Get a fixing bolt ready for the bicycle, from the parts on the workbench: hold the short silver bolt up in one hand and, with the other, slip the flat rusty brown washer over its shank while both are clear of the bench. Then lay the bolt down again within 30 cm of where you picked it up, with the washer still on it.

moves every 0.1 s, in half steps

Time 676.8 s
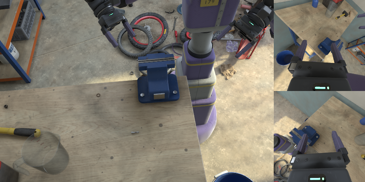C557 R476648388553553433431480430068e469658461 L554647374425542449437478575068e619672415

R503498503 L503498503
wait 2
Re493504495 Le497504490
Re491508492 Le495508481
R501496502e490508490 Le495508478
Re490510490 L501496502e494506477
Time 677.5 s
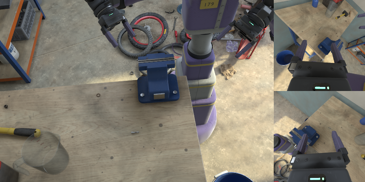C557 R476648388552553433431480430068e467659460 L554647374425542449437478575068e619673412

Re490512490 Le494508474
Re488514489 Le492510471
Re486516486 Le492510468
Re486516483 Le491508466
Re486516483 L503498503e489508465
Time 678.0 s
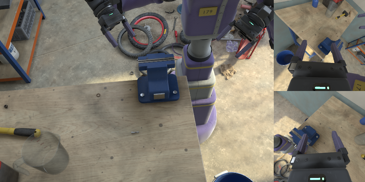C557 R476648388552553433431480430068e464663456 L554647373425542449437478575068e617676403

Re486516483 Le489506465
Re486516483 Le491504466
Re488514482 Le489504468
Re488514482 Le489504470
Re489514480 Le490502472
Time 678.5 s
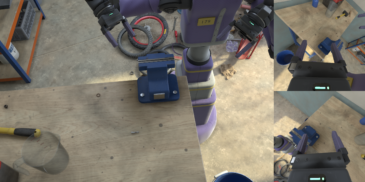C557 R476648388552553433431480430068e461668452 L555647373425542449437478575068e614677394

Re489514480 Le491502474
Re491512479 Le490502475
Re491512479 Le490502478
Re492512478 Le491502479
Re492512478 Le492502481
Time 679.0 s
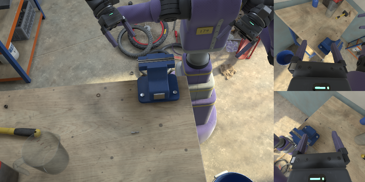C557 R476648388552553433431480430068e458671446 L555647373425542449437478575068e612677388

Re494510477 Le492502484
Re496510480 Le491502486
Re496508483 Le493504488
Re498508481 L503500503e493504488
R504500502e498508481 Le494504489
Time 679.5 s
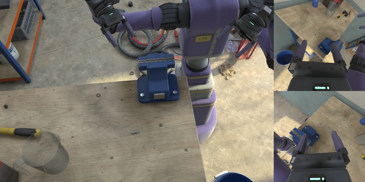C557 R476648388552553433431480430068e457674441 L555647373425542449437478574068e610677384

Re499506486 Le495504494
Re501504492 L503500503e497504497
Re499504496 Le499506498
hold
hold
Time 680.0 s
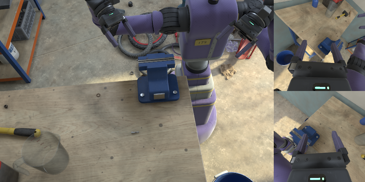C557 R476648388552553433431480430068e457675438 L555647374425542449437478575068e609677383

hold
R493516501500504500497
R480534498503510500500
R465552498506516498500
R452566495507524497497
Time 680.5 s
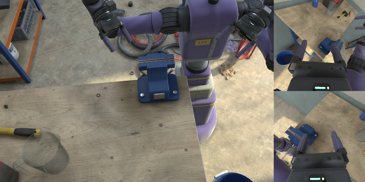C557 R472655387548554431426482435065e457680441 L555647373425542449437478575068e609677383

R449568495510530497500
R449564498512532498497
R452560498512532498500e510526531
R453558497510532497497
R452558498510532497500
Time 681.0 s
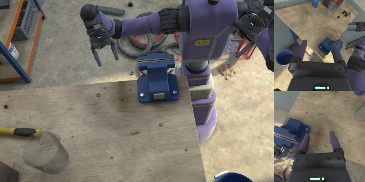C557 R457673386529560425410491458056e460690449 L555647373425542449437478575068e609677383

R453556497512532496497
R457558494512534496500
R458562493512534498497
R461566493512532498500
R462572492510532497497
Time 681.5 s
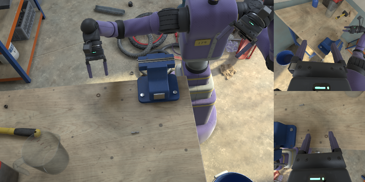C557 R445691383509567426401498486050e463696454 L555647373425542449437478575068e609677383

R470580488509528498500
R479580486506520498497
R488564489503512500500e508510509
R497544493501504502497
R500522497
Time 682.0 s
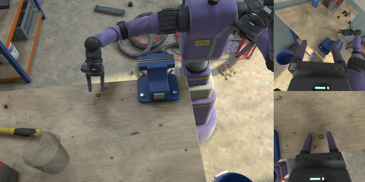C557 R439710380498571429400500502041e466700457 L555647373425542449437478575068e609677383

R500504500500500500497
hold
R503498503498500501497
R503498503
R501498502500500500497
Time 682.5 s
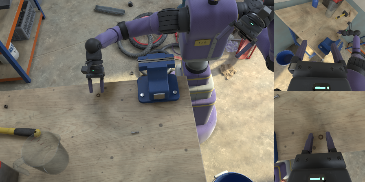C557 R439711380498570429400499502035e467701457 L555647373425542449437478575068e609677383

hold
hold
hold
R505496503 L504498505
R505494503 L505498506
R503496503500500500497
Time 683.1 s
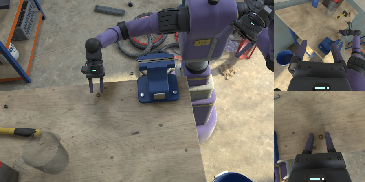C557 R439711380498571429400500502032e466700457 L555647374425542449437478575068e609677383

R503498503500500500497
hold
hold
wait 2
R500500503500500500497
R500504503
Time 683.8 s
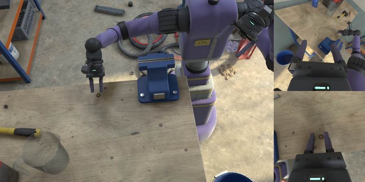C557 R439711380498571429400500502026e467701457 L555647374425542449437478575068e609677383

R500506503
R500508503
R501508502499502498500
R501506502
R501506502
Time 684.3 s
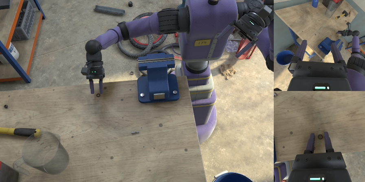C557 R439714380498571429400500503026e467702458 L555647374425542449437478575068e609677383

R501508502
R501508502
R501506502
R503506503
R501508504
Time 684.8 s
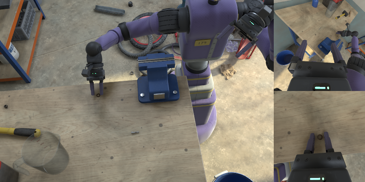C557 R438716380498571429400500503026e468702458 L555647374425542449437478575068e609677383

R500508503
R501506502
R503504503
R503504503
R501506502
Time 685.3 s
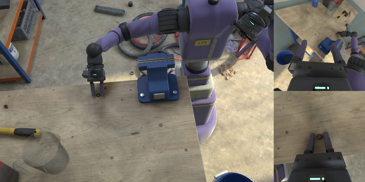C557 R438718380498570429400500503026e468703458 L555647374425542449437478575068e609677383

R501508502
R501498502500500500500
hold
hold
hold
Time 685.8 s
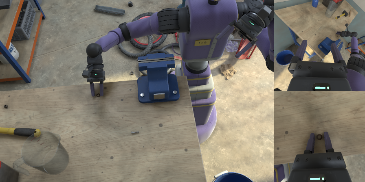C557 R438718380498570429400500503026e468703458 L555647374425542449437478575068e609677383

hold
hold
R503498503500500500497
R503500503500500500496
hold
R503500503500500500497
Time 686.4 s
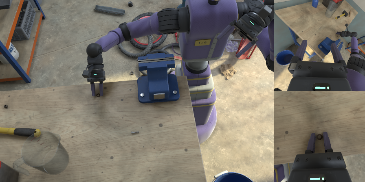C557 R438718380498570429400500503020e469703458 L555647374425542449437478575068e609677383

hold
R501500502503500500497
hold
R501500502500500500497
hold
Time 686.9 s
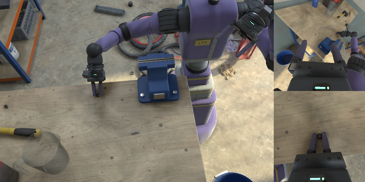C557 R438718380498570429400500503015e468703458 L555647374425542449437478575068e609677383

hold
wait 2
R503486500 L491502502506500501497
R506472501498498501500 L480508501514500501500e497496500
R510458497493488503500 L474512500524498504500e500494500
R516448495487478506500 L474514503532498505497e500490500
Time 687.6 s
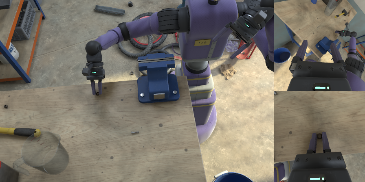C557 R439713379500569427400499499015e467702457 L551648373425546453437470571065e608676382

R519446492485472507500 L474514503535498505500e506488501
R522450492484470508500 L473516501535498505497e510484502
R525452493482470510500 L474516503535498505500e510486502
R526456494482468510500 L477514503536498507497e500494500
R527458496482468507500 L480514504536498507500
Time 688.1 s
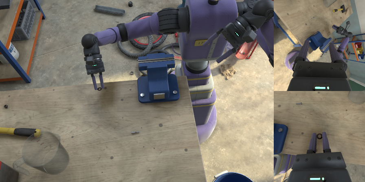C557 R445700377517558420405488472015e466701454 L543653373423556469437445555056e610672383

R529460494482468507500 L478514505535498505497
R530462496482468510500 L478516505535498505500
R530466499482470510500 L481514505535498505497
R531468500482470507500 L481512505534498503500
R534468501482468507500 L479512506534498503497
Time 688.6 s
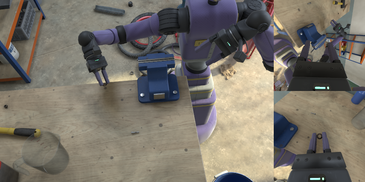C557 R453690375537546419418474448015e464700450 L536657374422561488439427532050e604675382

R535470502482468510500 L479514506532498505500
R535472502482468510500 L481514505532498505497
R537474504484468508500 L482512507532498505500
R536476507484468508500 L482512507532498505497
R536476507481468508500 L482510507532498505500
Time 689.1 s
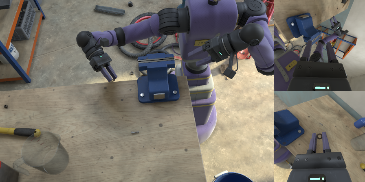C557 R462683376557538427440458432015e463699446 L530661375419559506442419506041e600679382

R536478507482468507500 L482512507532498505497
R539480510484468508500 L482512507532498505500
R539480510482468510500 L482510507532498505497
R540480511484468508500 L484510508532498505500
R540482511482470507500 L484510508532498505497
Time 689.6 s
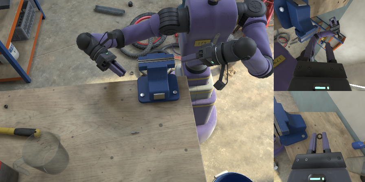C557 R472678377574532441466442426015e462697442 L524665376417551522445419478035e596684382

R541484513482470507500 L484510508531498503500
R543484514482468510500 L484510508531498503497e477522506
R541484516482468510500 L484508508531498506500
R541486516484468508500 L481508508529498504500
R544486516484468508500 L482508510531498503500
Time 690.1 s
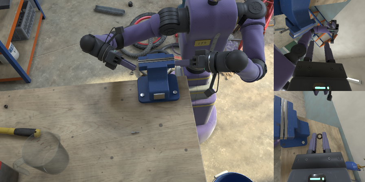C557 R483674380587530460494428431015e461695438 L519668378415539534448428454029e591689384

R544486516484468508500 L483506511529498504500
R545486517482468507500 L484506508529498504500
R546486519481468508500e494478492 L484506508529498504497
R546486519482470510500 L483504511529498504500
R548484518484470508500 L484502513528498503500
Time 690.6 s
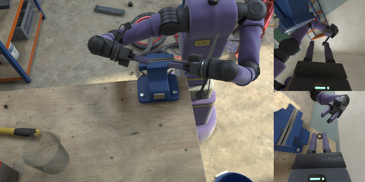C557 R495670384593533482519418446015e459690435 L513670380413525542452443434026e587695386

R551480518484470508500 L486500514525498503500
R549478516484470508500 L486498514521498504500
R541480513487476506500 L489496512513498503500
R530482509491484502500 L493494511
R516488507496492501500
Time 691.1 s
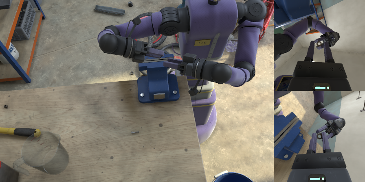C557 R507665387592538501536414464015e457681432 L509669382412516544454453425026e585698388

L501498504500500500500
hold
hold
L501496504500500500497
L499494508500500500497
